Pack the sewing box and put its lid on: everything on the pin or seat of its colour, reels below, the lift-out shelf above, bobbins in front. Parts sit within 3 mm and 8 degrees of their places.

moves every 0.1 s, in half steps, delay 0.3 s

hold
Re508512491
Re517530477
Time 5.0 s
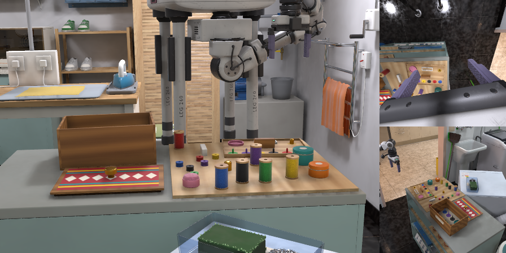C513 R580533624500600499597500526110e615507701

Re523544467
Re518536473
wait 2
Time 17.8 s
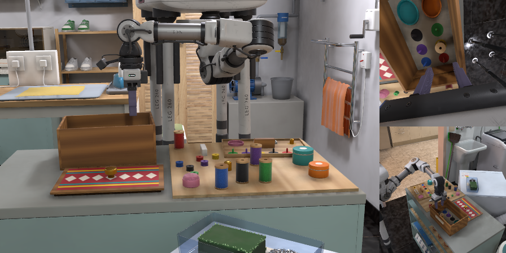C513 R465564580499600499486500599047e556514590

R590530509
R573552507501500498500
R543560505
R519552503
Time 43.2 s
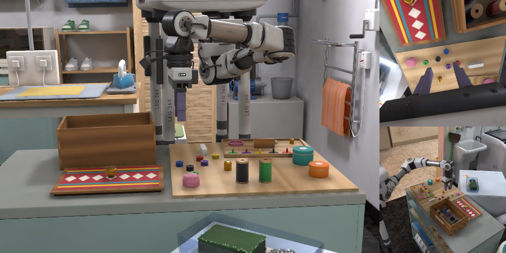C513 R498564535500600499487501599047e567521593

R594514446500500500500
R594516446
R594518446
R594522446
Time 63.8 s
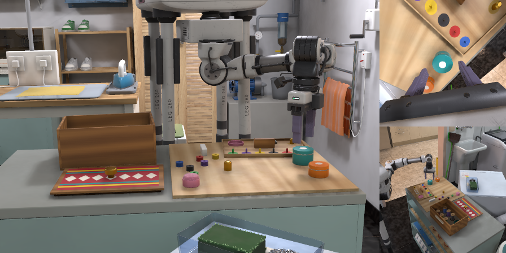C513 R574580544500600500560500580070e604535628

R500528500
R500524500
R500514500
R500508500500500500460
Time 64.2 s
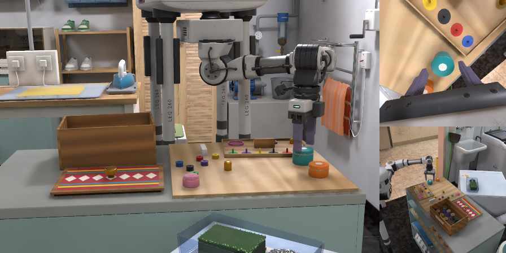C513 R574586543500600500560500580070e605537628

R500504500500500500460
R500504500500500500460
R500502500500500500460
R500500500500500500490
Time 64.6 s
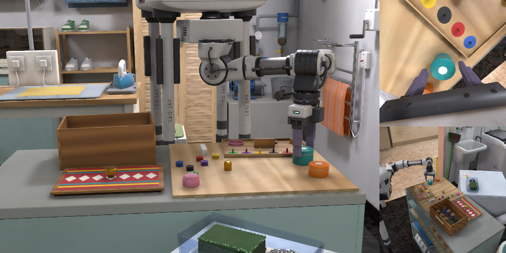C513 R574589543500600500560500580055e605539628

R500500500500500500490
R500500500500500500490
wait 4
R483474501
R462450504
R431444507
R404456510
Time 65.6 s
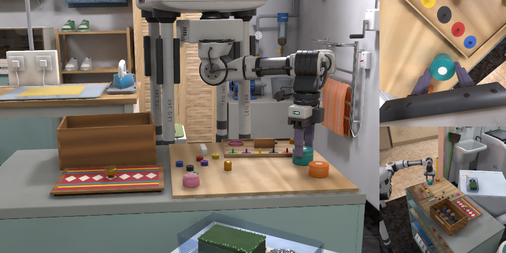C513 R573587543500600500560500580052e605538628

R389464510
R387470511
R387472511
R387474511
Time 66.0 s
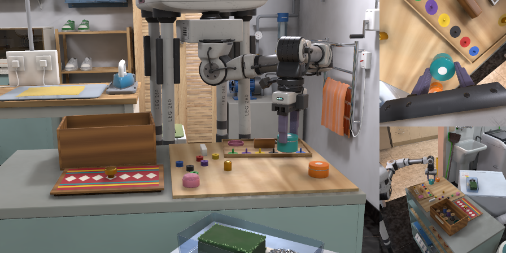C513 R555577545500600500560500580052e601532622

R386474510
R386472510
R386472510
R387474511500500500500
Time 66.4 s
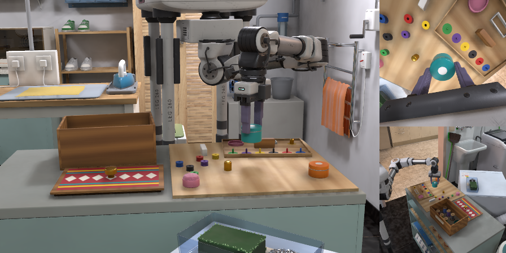C513 R534572547500600500560500580052e593527612

R387474511
R387474509
R386474510
R386474510
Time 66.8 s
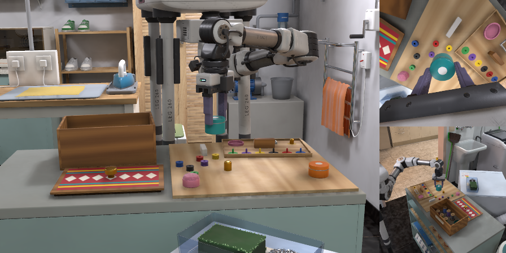C513 R510567549500600500560500580052e580522601

R387474511
R387474511
R386474510
R386474510
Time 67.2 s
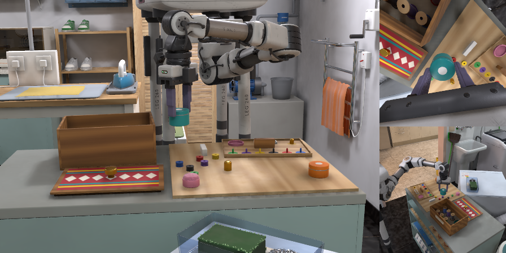C513 R486561551500600500560500580052e563517592

R387474509500500500500
R387474509
R386478510
R385484512
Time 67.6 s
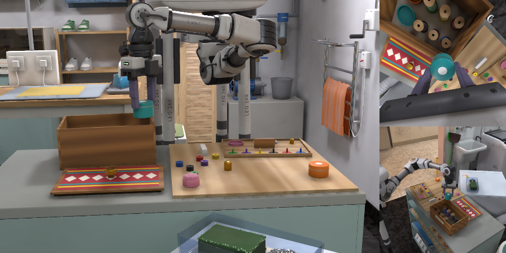C513 R463556553500600500560500580052e542513586

R386498510
R392518510
R421556506
R456592502
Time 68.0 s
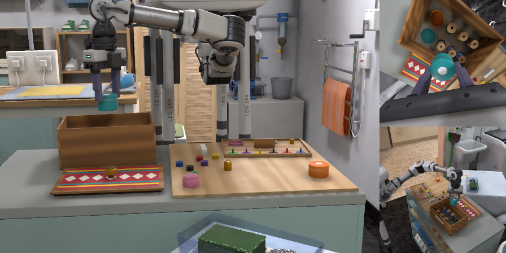C513 R439552555501600500560499580052e519512585

R484612500
R497612500
R500596500
R500574500
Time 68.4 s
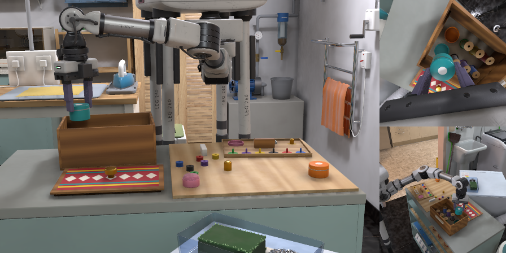C513 R424565557501600500560500580052e510520583

R500540500
R503514500
hold
R500500500
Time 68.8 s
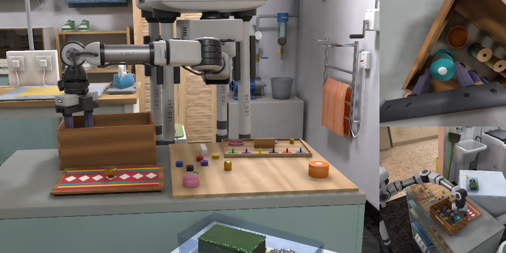C513 R424584557500600500560500580052e511527581

hold
R500502500502500501500
R503506500500500503500
R501512498
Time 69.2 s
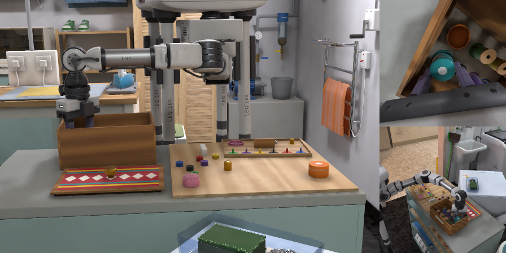C513 R424584557500600500560500580052e512527581

R500516500
R500518500
R500516500
R500510500
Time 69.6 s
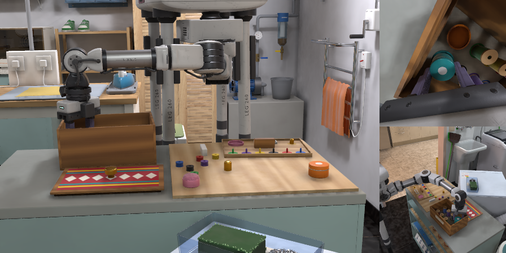C513 R424586556499600500560501580052e512529580

R500506500500500500510
R500504500500500500507
hold
hold
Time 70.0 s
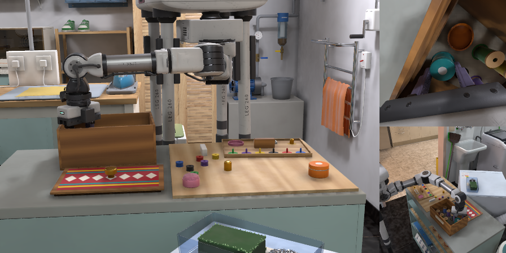C513 R424589557499600500560501580052e513530580

hold
hold
hold
hold
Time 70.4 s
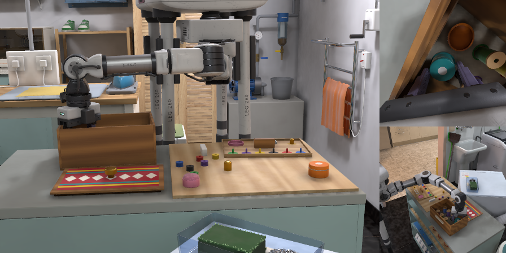C513 R424590556499600500560501580059e513530580

R500464500
R500428500
R500398500
R506392500
R529400494
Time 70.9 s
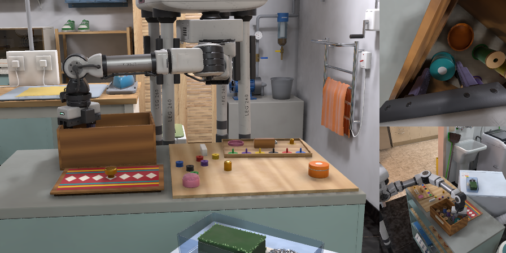C513 R424585556499600500560501580059e512527581

R557418486500498500505
R588448478500490500500
R604476474501482498500
R611496472501478498500
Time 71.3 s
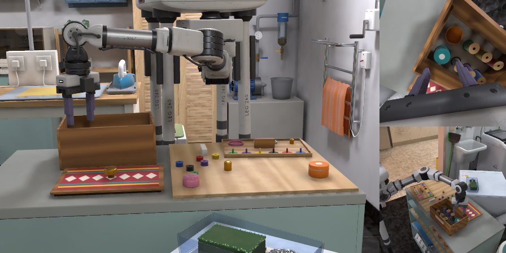C513 R428564556499600500560501580059e516517583

R613506473501480498500
R614512471501482498500
R614516471501482498500
R611516472500482500500
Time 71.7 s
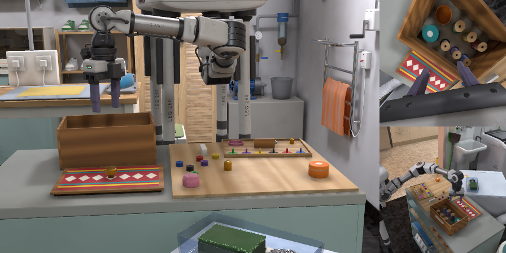C513 R450559550499600500550501587064e536515584

R611516472500484500500
R611514472500484500500
R611516472501484498500
R611514472501482498500
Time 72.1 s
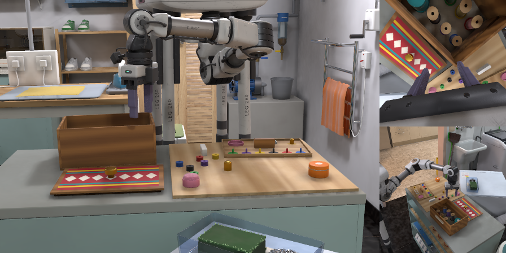C513 R473562544499600500538501592064e555517589

R614516471501482498500
R614516471500484500500
R613516470498484499500
R611514472498484499500
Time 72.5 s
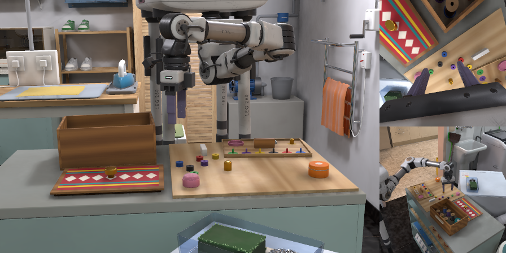C513 R497565539499600500527500596064e570519595

R611514472501484498500
R611514472500484500500
R613514470500482500500
R614514471500482500500
